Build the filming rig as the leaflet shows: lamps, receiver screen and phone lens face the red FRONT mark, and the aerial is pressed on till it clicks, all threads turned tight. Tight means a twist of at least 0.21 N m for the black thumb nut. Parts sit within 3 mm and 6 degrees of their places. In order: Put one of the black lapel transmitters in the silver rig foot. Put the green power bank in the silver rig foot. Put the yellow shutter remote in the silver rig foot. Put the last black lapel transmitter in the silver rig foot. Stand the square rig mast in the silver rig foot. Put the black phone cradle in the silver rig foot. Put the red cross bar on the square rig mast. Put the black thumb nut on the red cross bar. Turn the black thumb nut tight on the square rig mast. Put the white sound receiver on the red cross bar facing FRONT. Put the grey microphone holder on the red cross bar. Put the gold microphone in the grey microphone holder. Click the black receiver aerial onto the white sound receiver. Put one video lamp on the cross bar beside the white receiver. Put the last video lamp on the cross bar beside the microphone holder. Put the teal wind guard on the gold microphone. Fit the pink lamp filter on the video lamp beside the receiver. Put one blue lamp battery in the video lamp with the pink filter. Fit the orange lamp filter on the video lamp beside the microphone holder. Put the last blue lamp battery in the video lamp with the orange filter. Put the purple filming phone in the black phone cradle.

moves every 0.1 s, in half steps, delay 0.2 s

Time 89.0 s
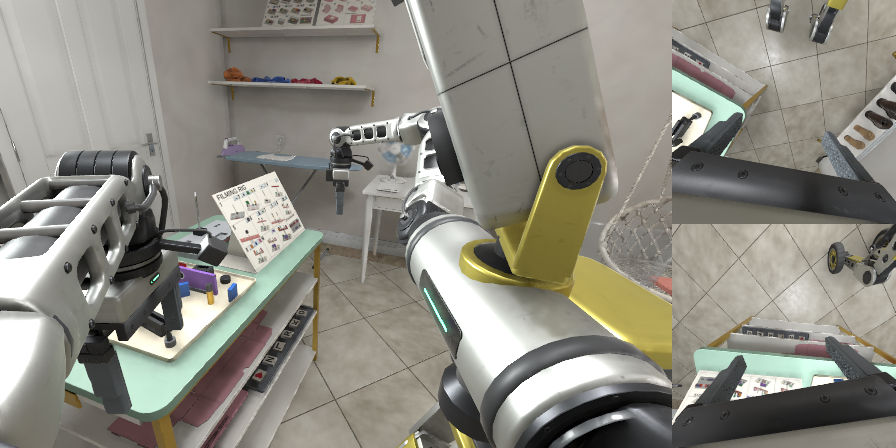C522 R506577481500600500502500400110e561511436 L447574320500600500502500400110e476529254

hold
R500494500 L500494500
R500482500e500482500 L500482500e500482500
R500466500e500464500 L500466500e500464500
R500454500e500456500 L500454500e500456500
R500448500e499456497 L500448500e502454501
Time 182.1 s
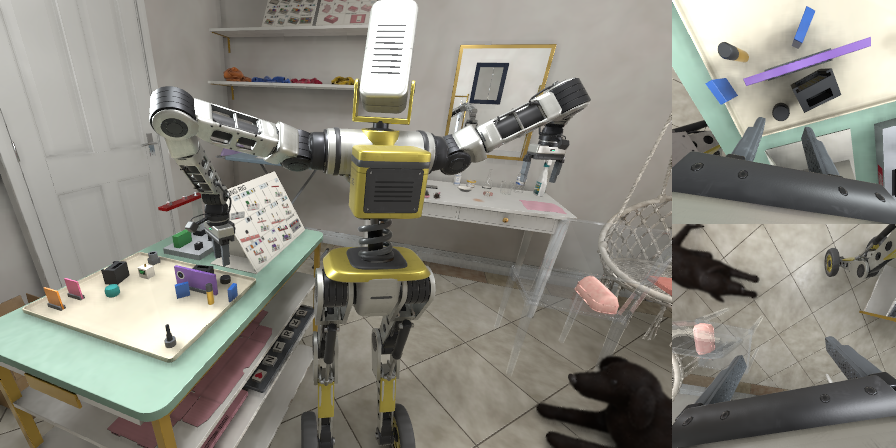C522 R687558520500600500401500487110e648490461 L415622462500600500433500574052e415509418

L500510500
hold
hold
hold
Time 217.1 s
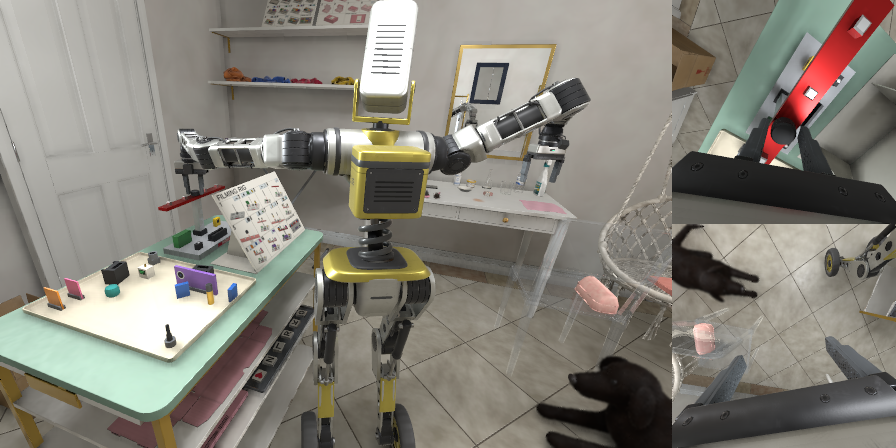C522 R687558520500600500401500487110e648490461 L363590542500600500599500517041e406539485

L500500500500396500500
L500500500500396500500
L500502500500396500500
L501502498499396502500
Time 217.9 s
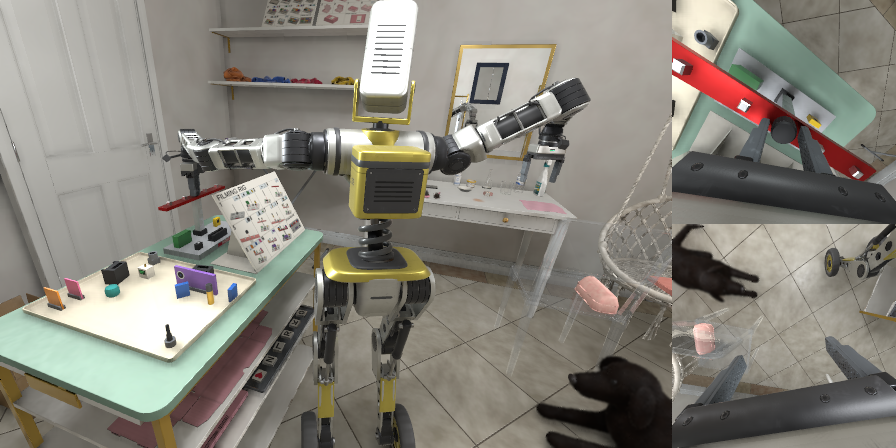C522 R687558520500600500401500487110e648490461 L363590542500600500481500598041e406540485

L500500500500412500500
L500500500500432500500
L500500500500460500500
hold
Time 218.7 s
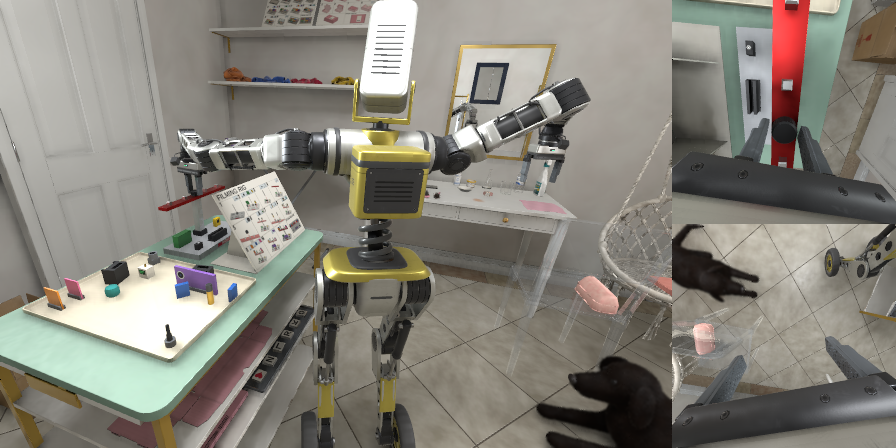C522 R687558520500600500401500487110e648490461 L363589542500600500410500544041e406541485

hold
L502500501500504500500
L500500500500524500500
L500500500500548500500
L500500500500572500500
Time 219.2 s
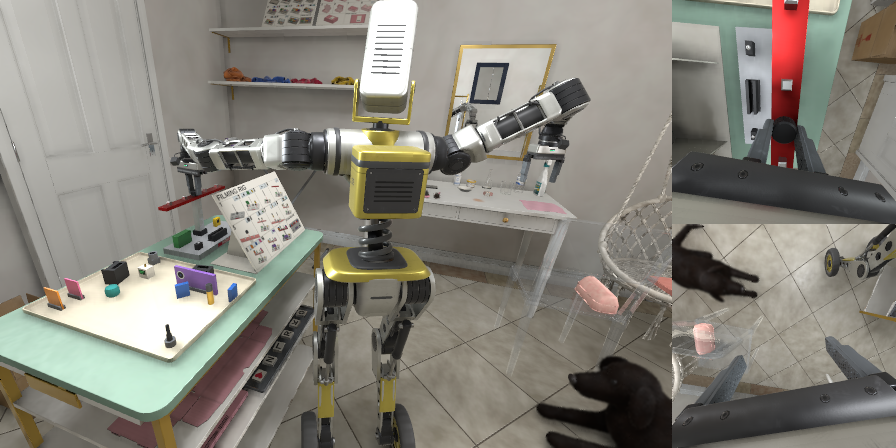C522 R687558520500600500401500487110e648490461 L363589542500600500411500545030e406541485

L500500500500590500500
L500500500500596500500
L500500500500598500500
L500500500500600500500
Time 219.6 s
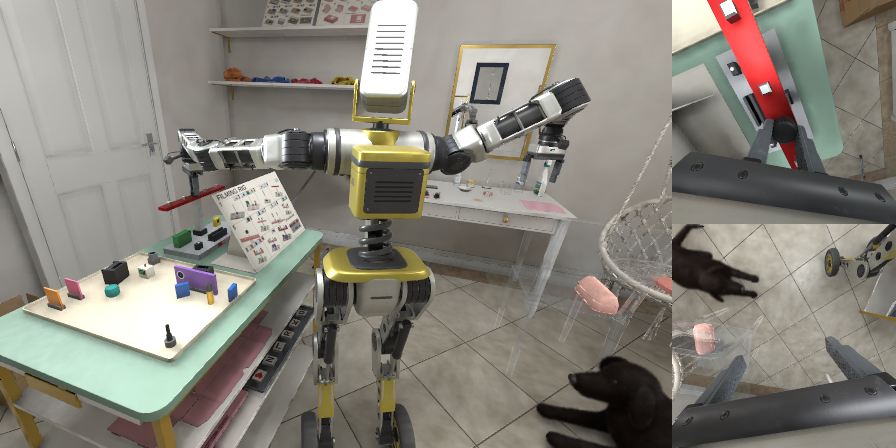C522 R687558520500600500401500487110e648490461 L363589542500600500445500583030e406540485

L500500500500598500500
L499500502500598500500
L501500503500598500500
L501500503500598500500
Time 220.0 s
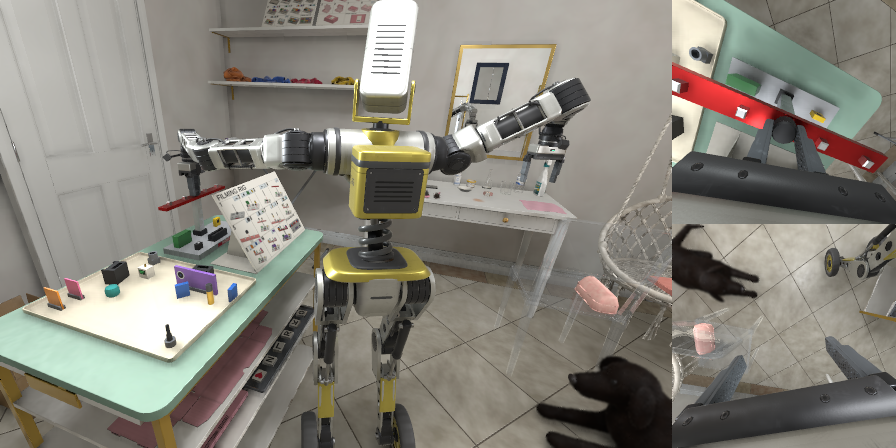C522 R687558520500600500401500487110e648490461 L363590542500600500517500599030e406540484

L501500503500600500500
L501500503498600499500
L501500503498598499500
L501500503500598500500
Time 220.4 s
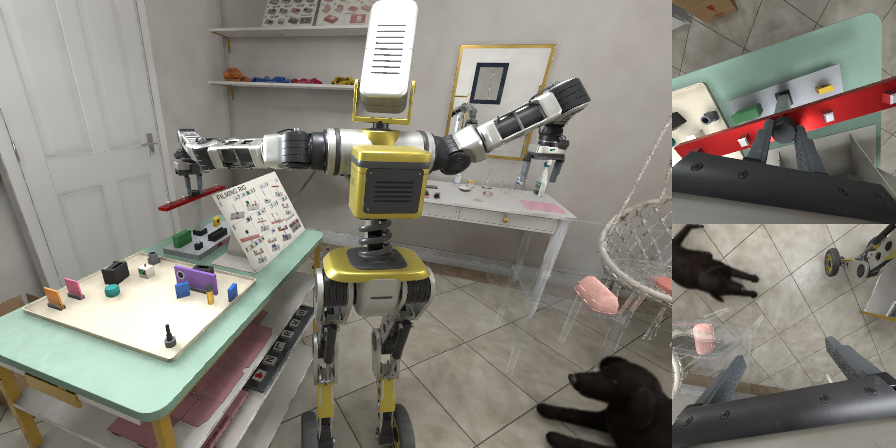C522 R687558520500600500401500487110e648490461 L363590542500600500580500560030e406539484

L501500503500598500500
L502500504500584500500
L502500504501566498500
L502500504501538498500
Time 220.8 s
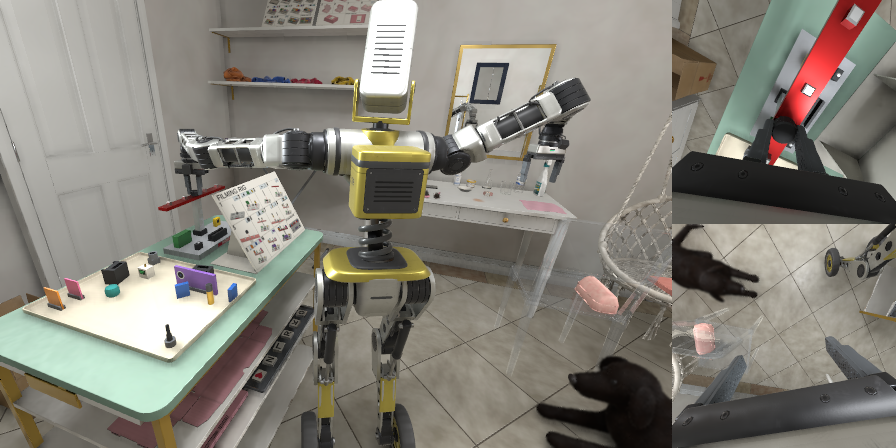C522 R687558520500600500401500487110e648490461 L363590542500600499599500489030e406539485

hold
hold
L502500504501512498500
L502500504501524498500
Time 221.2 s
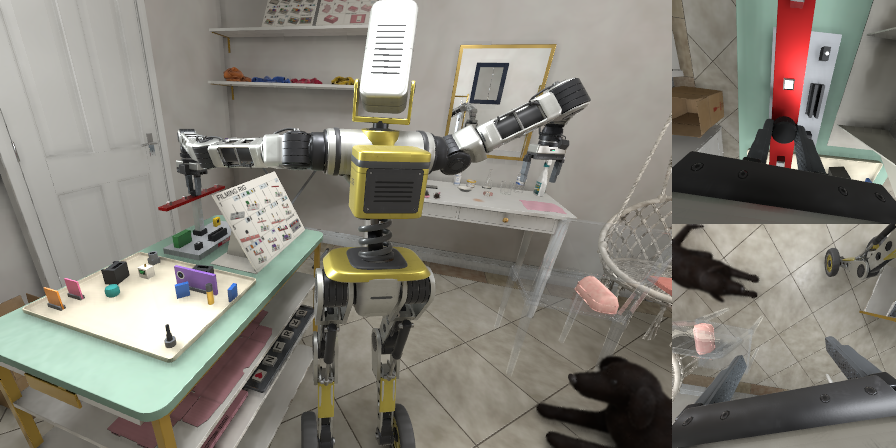C522 R687558520500600500401500487110e648490461 L363590542500600499591500459030e406539484

L502500504501528498500
L502500504501528498500
L503500502500528500500
L502500501500526500500
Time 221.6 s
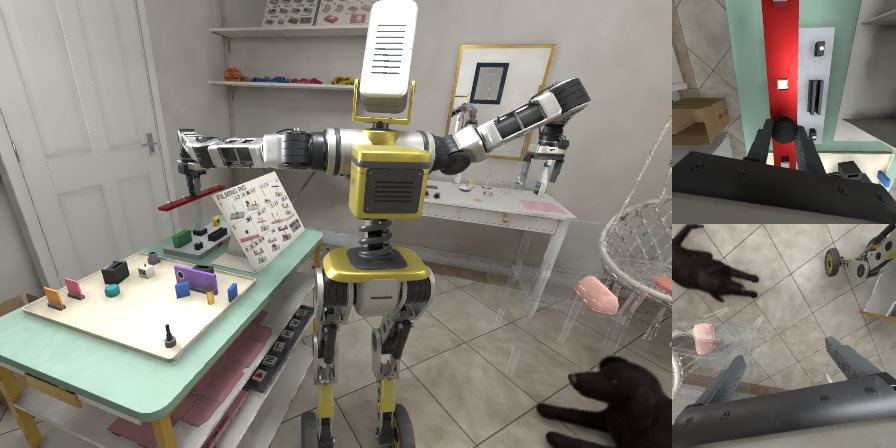C522 R687558520500600500401500487110e648490461 L363590542500600500585500447030e406538485

L502500501500526500500
L502500501500528500500
L502500501500528500500
L502500501500528500500
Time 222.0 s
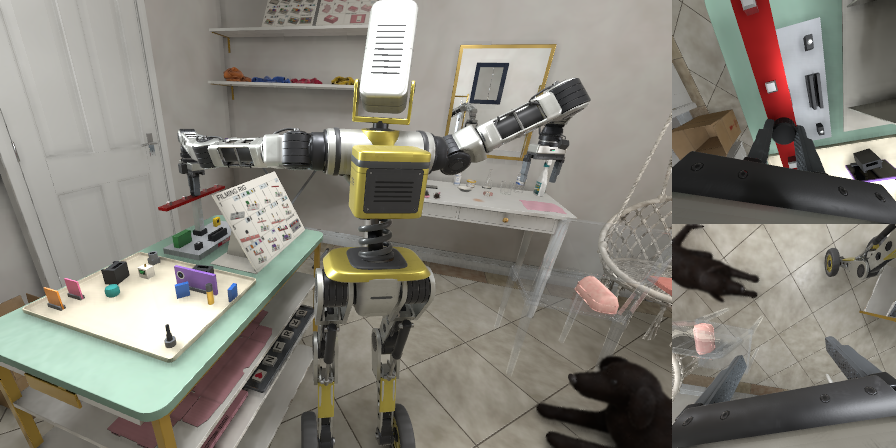C522 R687558520500600500401500488110e648490461 L363590542500600500572500431029e406538484

L502500501500528500500
L502500501500530500500
L502500501500530500500
L502500501500528500500
